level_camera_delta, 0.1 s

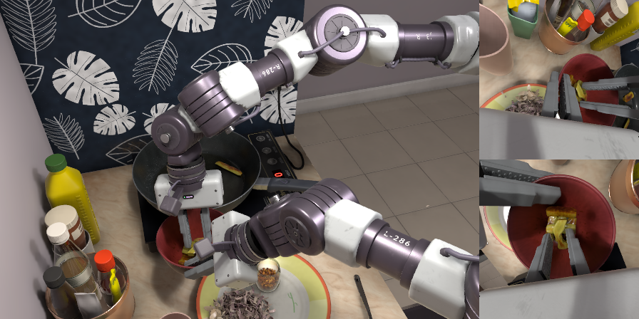R -84 647 511, 8 95 -29, -100 8 -2, 25. L -99 639 447, -72 68 13, -9 -27 96, 6. Camera 761, -1 65 76, 100 1 0

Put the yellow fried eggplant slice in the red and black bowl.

R501489503500496500500 L500499500500500500494
